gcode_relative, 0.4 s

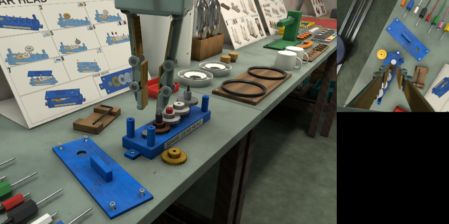R 817 346 102, 0 1 -100, 93 37 1, 26. Base. Camera 464 774 331, 53 -73 -42, -80 -60 4

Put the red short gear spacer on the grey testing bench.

G91 G1 X-1.2 Y-42.7 Z-2.0 A0.2 B-0.2 C-16.4 S26.5
